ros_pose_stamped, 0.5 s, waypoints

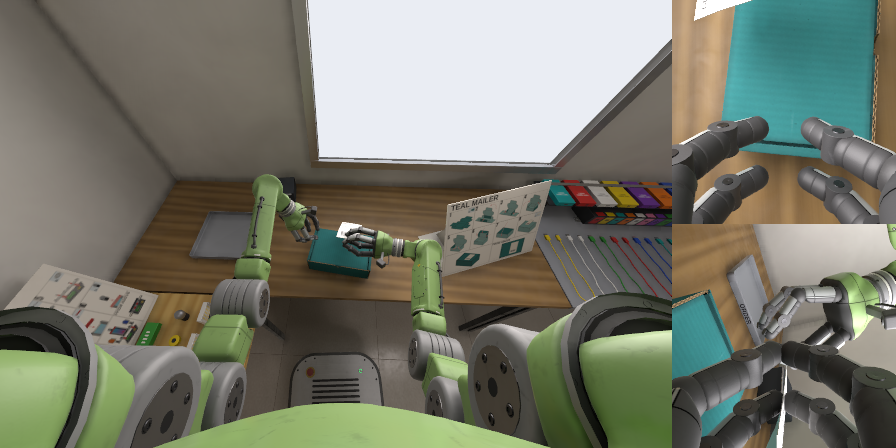R 497 -51 174, 27 95 -12, 24 5 97, 0, tips 19 -8 146, 18 5 146, -18 6 146, -18 -7 147. L 549 76 142, 0 -42 -91, -99 14 -6, 20, tips 19 18 147, 18 -18 146, -18 -18 147, -18 18 147. Base. Camera 104 -2 831, 57 -1 -82, -2 -100 0
right_pose: {position: {x: 0.4971, y: -0.0513, z: 0.1743}, orientation: {x: 0.183, y: 0.725, z: 0.663, w: 0.021}}
right_gripper: {position: 0.0000}
right_thumb: {thumb_x: 0.0189, thumb_y: -0.0077, thumb_z: 0.1458}
right_index: {index_x: 0.0184, index_y: 0.0053, index_z: 0.1458}
right_middle: {middle_x: -0.0184, middle_y: 0.0061, middle_z: 0.1461}
right_ring: {ring_x: -0.0184, ring_y: -0.0068, ring_z: 0.1466}
left_pose: {position: {x: 0.5491, y: 0.0760, z: 0.1417}, orientation: {x: 0.638, y: -0.740, z: 0.160, w: 0.141}}
left_gripper: {position: 0.0198}
left_thumb: {thumb_x: 0.0187, thumb_y: 0.0180, thumb_z: 0.1468}
left_index: {index_x: 0.0184, index_y: -0.0178, index_z: 0.1462}
left_middle: {middle_x: -0.0184, middle_y: -0.0180, middle_z: 0.1468}
left_ring: {ring_x: -0.0184, ring_y: 0.0176, ring_z: 0.1465}
base: {forward: 0.0000, left: 0.0000, turn_left: 0.000}

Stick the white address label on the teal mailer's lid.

right_pose: {position: {x: 0.4724, y: -0.0486, z: 0.1627}, orientation: {x: 0.185, y: 0.719, z: 0.670, w: -0.009}}
right_thumb: {thumb_x: 0.0189, thumb_y: -0.0056, thumb_z: 0.1449}
right_index: {index_x: 0.0184, index_y: 0.0013, index_z: 0.1448}
right_middle: {middle_x: -0.0184, middle_y: 0.0016, middle_z: 0.1445}
right_ring: {ring_x: -0.0184, ring_y: -0.0027, ring_z: 0.1446}
left_pose: {position: {x: 0.5755, y: 0.0613, z: 0.1504}, orientation: {x: 0.424, y: -0.894, z: 0.112, w: 0.089}}
left_thumb: {thumb_x: 0.0187, thumb_y: 0.0184, thumb_z: 0.1472}
left_index: {index_x: 0.0184, index_y: -0.0182, index_z: 0.1463}
left_middle: {middle_x: -0.0184, middle_y: -0.0184, middle_z: 0.1471}
left_ring: {ring_x: -0.0184, ring_y: 0.0186, ring_z: 0.1463}
